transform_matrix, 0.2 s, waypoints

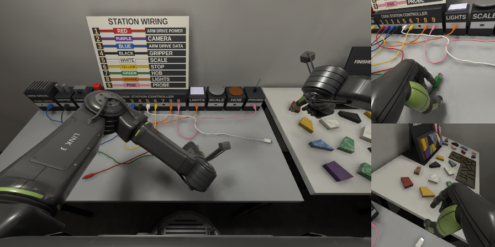R 479 -423 1025, 34 3 -94, 9 -100 0, 16, tips 15 25 124, 15 68 125, 6 44 74, -10 40 66, -21 39 59. L 374 -57 863, 26 -34 -90, -81 -59 0, 16, tips 15 -25 124, 15 -68 125, 7 -43 74, -10 -41 65, -21 -39 60. Base. Head 0 51. Camera 99 -3 1415, 62 0 -78, 0 -100 0
right matrix: 0.935 0.086 0.343 0.479 0.079 -0.996 0.033 -0.423 0.345 -0.004 -0.939 1.025; gripper: 0.016; thumb: 0.015 0.025 0.124; index: 0.015 0.068 0.125; middle: 0.006 0.044 0.074; ring: -0.010 0.040 0.066; little: -0.021 0.039 0.059
left matrix: 0.534 -0.805 0.257 0.374 -0.729 -0.593 -0.343 -0.057 0.429 -0.004 -0.903 0.863; gripper: 0.016; thumb: 0.015 -0.025 0.124; index: 0.015 -0.068 0.125; middle: 0.007 -0.043 0.074; ring: -0.010 -0.041 0.065; little: -0.021 -0.039 0.060
base: 0.000 0.000 0.000
head: 0.002 0.897

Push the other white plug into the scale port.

right matrix: 0.935 0.086 0.343 0.479 0.080 -0.996 0.032 -0.424 0.345 -0.003 -0.939 1.024; thumb: 0.014 0.026 0.124; middle: 0.006 0.043 0.074; ring: -0.010 0.041 0.066
left matrix: 0.537 -0.808 0.241 0.369 -0.729 -0.588 -0.349 -0.056 0.424 0.011 -0.906 0.862; gripper: 0.015; index: 0.015 -0.069 0.125
